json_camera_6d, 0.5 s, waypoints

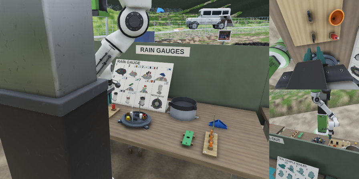R -169 83 1137, 1 95 32, 40 -30 87, 20. Base. Camera 548, 0 -95 -33
{"arm": {"position": [-0.169, 0.083, 1.137], "rotation": [-0.917, -0.122, 0.381, 0.399, -0.301, 0.866], "gripper": 0.020}, "base": [0.000, 0.000, 0.000]}

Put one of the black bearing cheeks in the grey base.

{"arm": {"position": [-0.193, 0.088, 1.153], "rotation": [-0.908, -0.136, 0.396, 0.419, -0.296, 0.858], "gripper": 0.020}, "base": [0.000, 0.000, 0.000]}
